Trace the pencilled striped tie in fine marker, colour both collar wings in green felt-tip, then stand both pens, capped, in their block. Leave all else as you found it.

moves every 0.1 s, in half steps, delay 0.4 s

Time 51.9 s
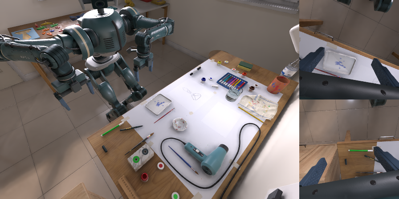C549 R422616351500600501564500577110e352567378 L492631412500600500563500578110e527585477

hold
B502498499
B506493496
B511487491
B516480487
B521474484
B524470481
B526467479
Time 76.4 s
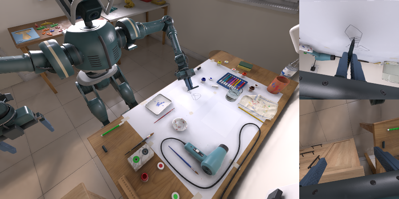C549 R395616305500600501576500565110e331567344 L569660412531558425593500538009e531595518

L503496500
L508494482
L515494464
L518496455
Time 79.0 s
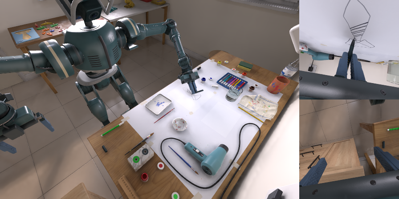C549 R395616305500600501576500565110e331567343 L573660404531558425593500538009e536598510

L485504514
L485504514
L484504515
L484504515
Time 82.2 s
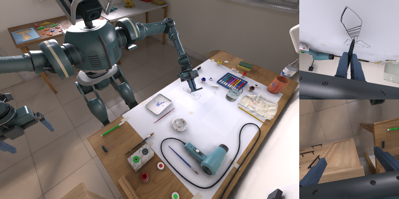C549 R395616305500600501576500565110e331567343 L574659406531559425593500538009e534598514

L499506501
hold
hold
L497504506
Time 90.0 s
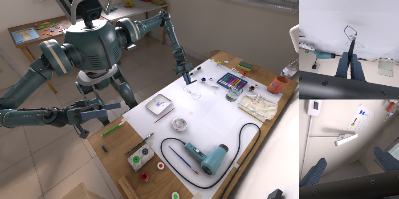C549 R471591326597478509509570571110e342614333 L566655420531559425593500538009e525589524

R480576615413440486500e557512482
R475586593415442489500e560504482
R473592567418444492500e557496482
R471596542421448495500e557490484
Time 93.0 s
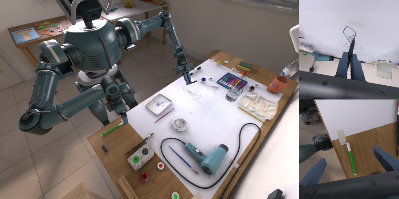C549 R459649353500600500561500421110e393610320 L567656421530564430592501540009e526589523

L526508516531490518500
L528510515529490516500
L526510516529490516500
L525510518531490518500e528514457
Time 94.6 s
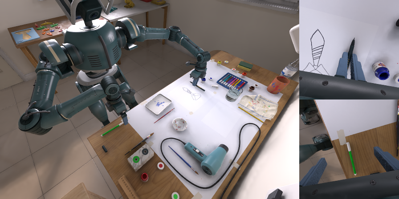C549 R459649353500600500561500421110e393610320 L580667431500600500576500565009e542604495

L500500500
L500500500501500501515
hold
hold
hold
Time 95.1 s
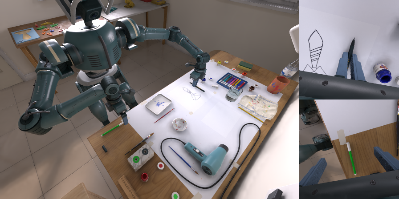C549 R459649353500600500561500421110e393610320 L580669431500600500576500565009e542605495

R500500500500500500460
R500504500500500500460
R499506501500500500460e499494499
R497512500500500500460e494490497
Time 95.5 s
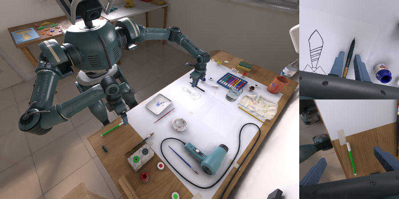C549 R459649353500600500561500421110e393610320 L580669431500600500576500565024e542605495

R497516500500500500460e492492497
R494522500500502500460e492500500
R494526500499502499460 L500500500
R496532501500500500461
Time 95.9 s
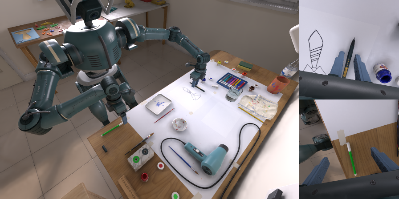C549 R459650353500600500561500421092e392609320 L580669431500600500576500565024e542605495

R496534501500500500500
R497532500
R497528500
R500526500
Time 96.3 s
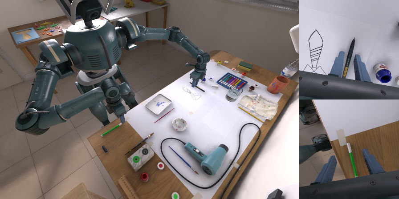C549 R458654353500600500560500420056e391609320 L580669431500600500576500565024e542605495

R500526500
R500526500
R500526500
R500522500
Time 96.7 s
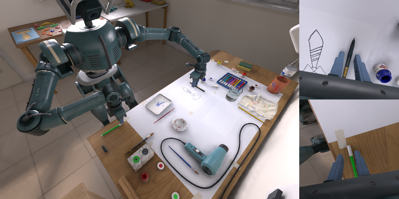C549 R457661353500600500561500420026e389612320 L580669431500600500576500565024e542605495

R500516500
R500508500
hold
hold
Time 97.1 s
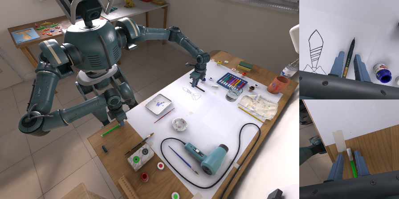C549 R457667353500600500560500420026e389615321 L580669431500600500576500565024e542605495

R500504500
R500506500
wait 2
R500504500
R500500500500500500474
hold
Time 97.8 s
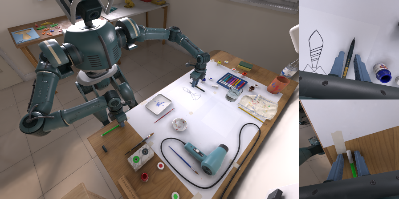C549 R457669353500600500561500420026e389616321 L580669431500600500576500565024e542605495

hold
hold
hold
hold
R500498500 L500498500500500500521
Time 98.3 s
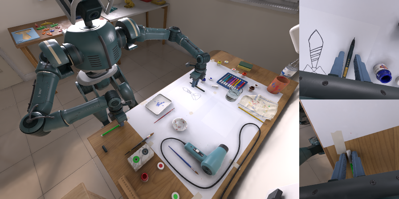C549 R457669353500600500561500420010e389616321 L580669431500600500576500565024e542605495

R500486500 L500486500
R500470500 L500470500
R501448501 L500450500
R506432503500498500500 L500434497499500501500
R520436506497490497500 L495438489496502504500
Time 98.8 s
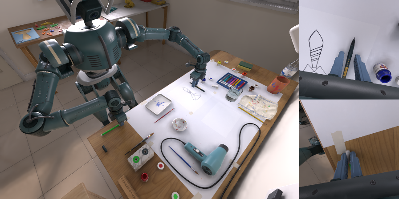C549 R457669353500600500561500420008e389616321 L580669431500600500576500565028e542605495

R535450508494482494500 L491448479493504507500
R542458510493474490500 L489454474491504508500
R545458510492468488500 L491454473490504510500
R546460511490466487500 L489454471490504510500
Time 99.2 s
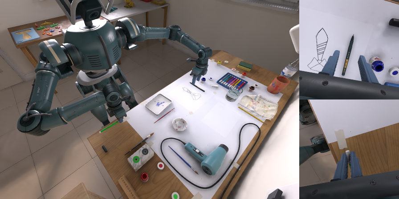C549 R458658353500600500561500421008e390611320 L580658431500600500576500565045e542602495

R548462510490466487500 L488456470490504510500
R548462510490466487500 L488456470488504511500
R546460511490466487500 L488454470488504511500e505488485
R548460513490466487500 L488456470488504511500
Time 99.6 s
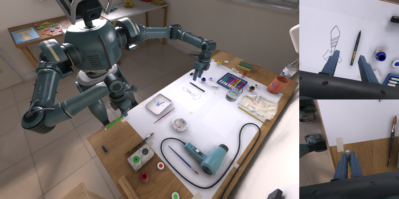C549 R466648355507600495574492434008e398606320 L578647425494600493577509563045e543601493

R548462513492466488500 L488456470490504510500
R548462513492466488500 L488456470490504510500
R548462513490468487500 L488456470487504510500
R548460513492468486500 L488454470487504510500
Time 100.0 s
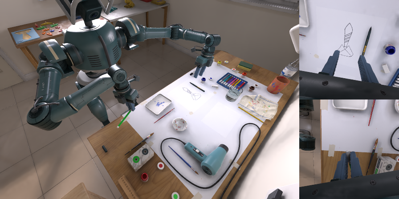C549 R477640357518598492588480456008e405602321 L575638419485598485578520559045e544599489

R548462513492466486500 L488456470490506510500
R549462511490466487500 L488456467490504510500
R549462514490466487500 L487454469488504511500
R548462515490468487500 L488454470488504511500
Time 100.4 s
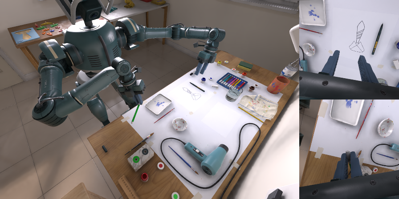C549 R487631360529595491594470481008e411598323 L573628412478595477578531554045e546597484

R548462513490468487500 L488456470488504511500
R548462513492466488500 L487456469490504510500
R546462514492466488500 L487456469490504510500
R546462514490466487500 L487456469488504511500
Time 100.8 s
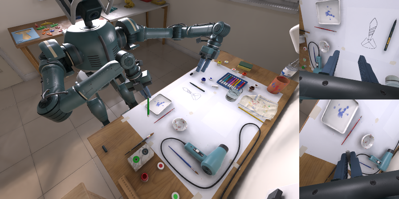C549 R498623363539592494592461508008e416594325 L570618405470591470577542549045e546595478

R548462515490466487500 L488456470487504510500e499482473
R548462515490466487500 L488456470488504508500e501478472
R548462515492468486500 L487454469490504510500
R545464512492468486500 L485454467488504511500
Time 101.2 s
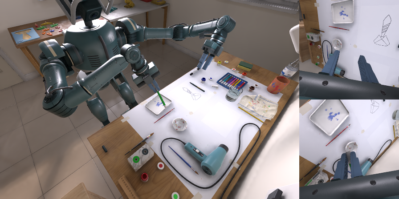C549 R508615366548588500583455533008e422591328 L567608398462585464575551543045e547593472

R542466512490466487500 L487456469488504511500
R539468515490466487500 L487456469488504511500
R535470514490466487500 L485456467488504511500
R531474512490468487500 L485458467488504508500
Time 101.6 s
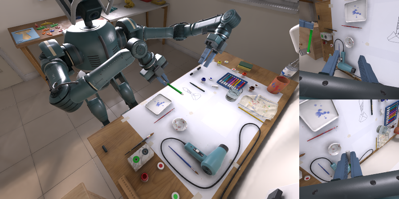C549 R519606370555583507567451555008e427588331 L565598391454579458572560535045e547589465

R528476509490468487500 L484460468488504508500
R525480509490466487500 L485462470488504511500
R521484508490466487500 L485466470488504511500
R515488507490466487500 L482474470488504511500
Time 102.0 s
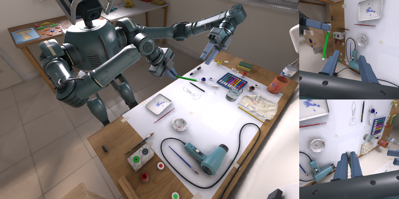C549 R528600373559579517546450574008e432586335 L562588384447571453567569527045e546586457

R513490507490468487500 L479482473490504510500
R508492506493474490500 L478496477491504508500
R506494503496484493500 L479510481494502506500
R504498502497492497500 L476520481
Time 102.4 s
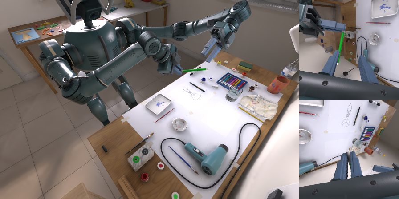C549 R533595375561575527521452585008e435586338 L558580377440562449562576519045e544582451

R501500501 L475522480499500501500
L479518484e504514507
L486512488
hold
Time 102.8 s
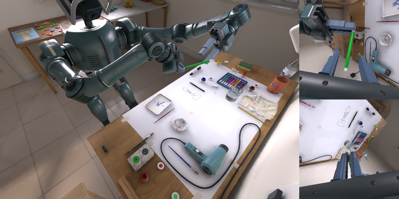C549 R535593376560572535500456590008e437587339 L554579372435555447558580513045e543585448

L497502497
hold
hold
L491506503500500500477
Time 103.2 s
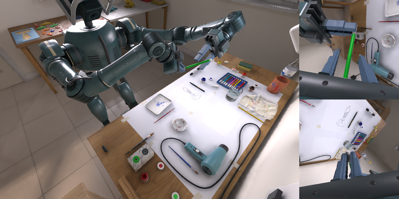C549 R535593376560572535499456590008e437587340 L549583369435554447558581512045e544588449

L480514505
L473518506
L470518506
L474516505
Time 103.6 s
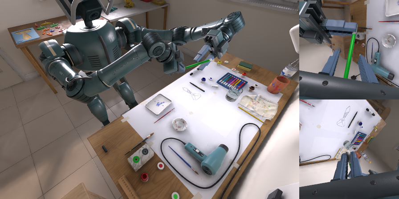C549 R535593376560572535499456590008e437587340 L549583368435554447558581512045e544588449

L484510504
hold
L499502501
L500500500500500500478
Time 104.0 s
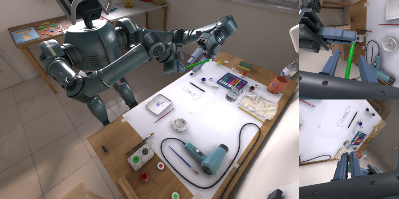C549 R535593376560572535499456590008e437587340 L543587369435555447558581512039e545593454

L500500500
hold
hold
hold
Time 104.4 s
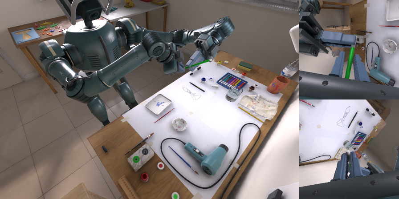C549 R535593376560572535499456590008e437587340 L541588370435554447558581512017e546595456

hold
L501496499
L507492496
L513490496
L520486495
L523482492
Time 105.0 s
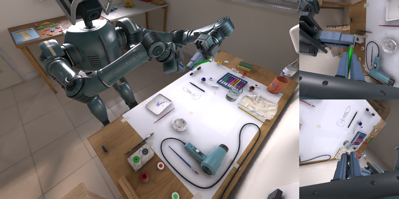C549 R535593376560572535499456590008e437587340 L542588370436555447558580512007e546595456

L524480491500500500500
L529480489
R500500500 L530482491
L519490493
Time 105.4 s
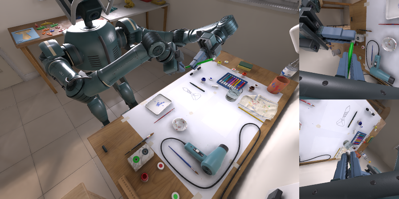C549 R535593376560572535499456590008e437587340 L545586369435555447558581512007e545593453

hold
hold
hold
L511492497499496493500
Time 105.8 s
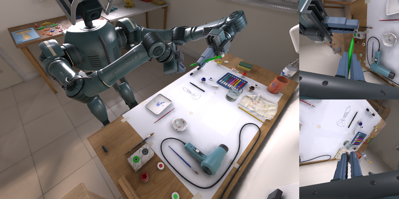C549 R535593376560572535499456590008e437587340 L550582367435554447558581512007e543587447

L524492496496494484500
L531520509495490477500
L532558528495486472500
L533582543494484470500e524558604
L528588550492486469500
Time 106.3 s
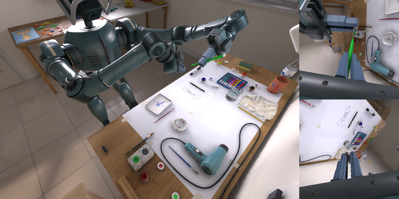C549 R535593376560572535499456590008e437587340 L551582367436555447558580512007e543585446

L527592552494486467500
L527592552495486469500
L527592552495486469500
L527590552495486469500
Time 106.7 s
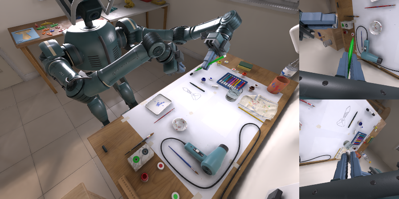C549 R535593376560572535499456590008e437587340 L559591372455565439573566516007e546592459

L527590552494486467500
L528590550492486469500
L527586549494484470500
L527584546495484469500
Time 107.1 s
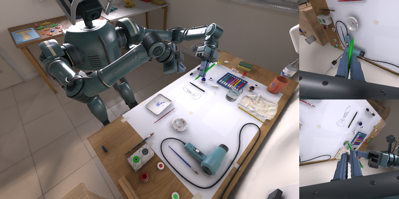C549 R535593376560572535499456590008e437587340 L565611383479570432585548522007e546602482

L524578543494484467500
L523568539492484469500
L520556533494486470500
L518548525495488474500
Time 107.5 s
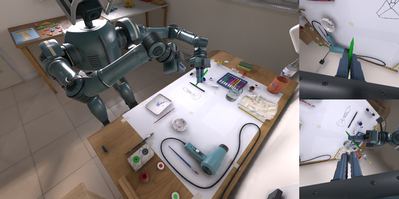C549 R535593376560572535499456590008e437587340 L571631394504569428591527531007e539603502

L510542513496492484500
L503534503499498493500
L500526500
L501518499
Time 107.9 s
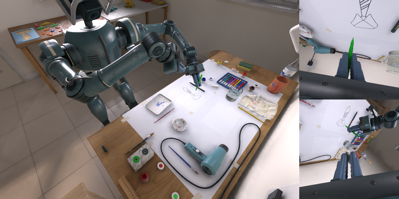C549 R535593376560572535499456590008e437587340 L576646403528562427591506540007e534599513

hold
hold
hold
hold
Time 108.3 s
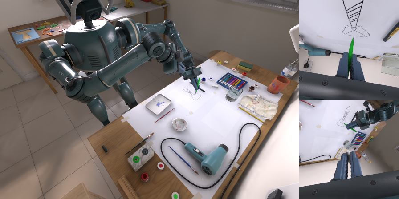C549 R535593376560572535499456590008e437587340 L577654405534559427591500543007e534600513

L511502500
L523504501
L530508499
L534508501
L531508501
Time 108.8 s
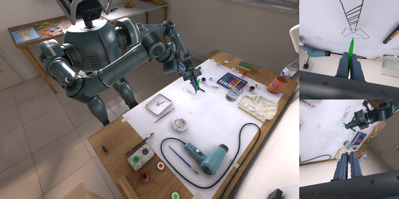C549 R535593376560572535499456590008e437587340 L577655405535559427590500543007e534601513

L525508501
L514510500
L508508500
L504506502
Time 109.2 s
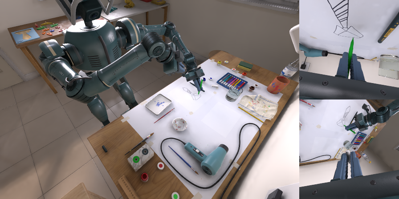C549 R535593376560572535499456590008e437587340 L583656405534559427590500543007e535603511

L500506500
hold
hold
L500500500
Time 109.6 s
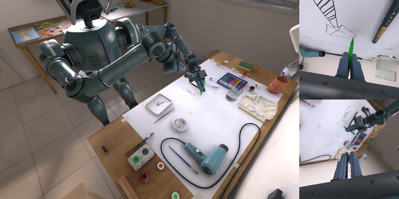C549 R535593376560572535499456590008e437587340 L587658405535559427590500543007e535604510

L501496501
L500496503
L497498503
L497502503
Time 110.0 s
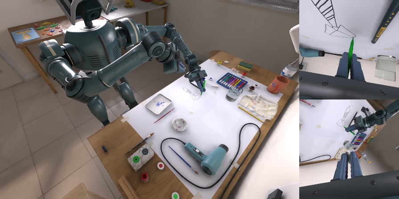C549 R535593376560572535499456590008e437587340 L587658405535559427590500543007e535604510

L499506501
L497504500
L494502500
L490502501
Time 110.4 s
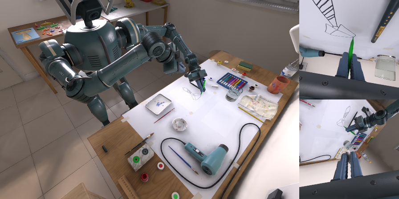C549 R535593376560572535499456590008e437587340 L586658406535559427590500543007e535604510

L487502501
L486502500
L482502498
L482502498
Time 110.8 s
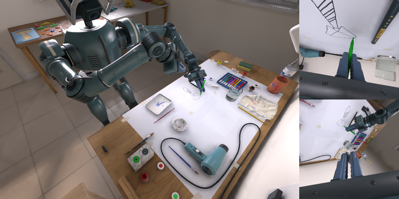C549 R535593376560572535499456590008e437587340 L586658406535559427590499543007e535604510

L480502499
L482502498
L482502498
L484502498
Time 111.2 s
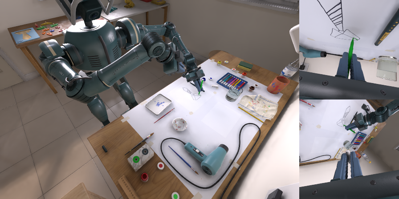C549 R535593376560572535499456590008e437587340 L582658406535559427590499543007e535603511

L487502498
L490502498
L494502500
L496502501
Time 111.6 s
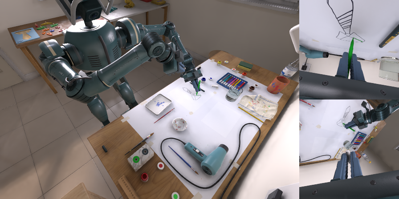C549 R535593376560572535499456590008e437587340 L579658405535559427590499543007e534602512

L496502504
L497502508
L498502510
L498502513
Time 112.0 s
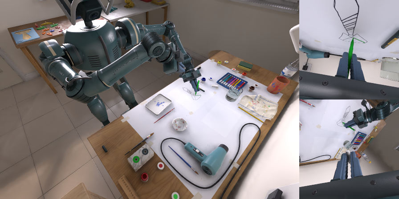C549 R535593376560572535499456590008e437587340 L577658405535559427590499543007e534602512

L498502516
L500502517
L500502514
L500502511
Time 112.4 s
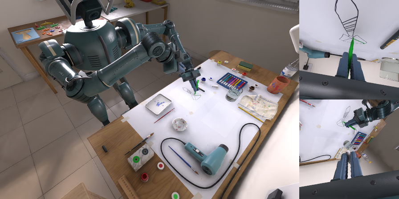C549 R535593376560572535499456590008e437587340 L576658407534558427591500542007e533601513

L500502508
L500498506
L504496502
L521494491
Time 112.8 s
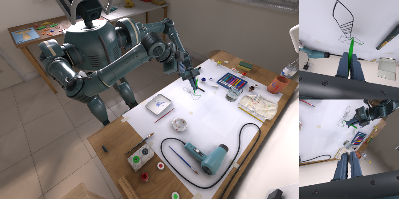C549 R535593376560572535499456590008e437587340 L576658410535559427591500542007e532599515

L539494480
L547498474
L544498477e516520471
L529500487
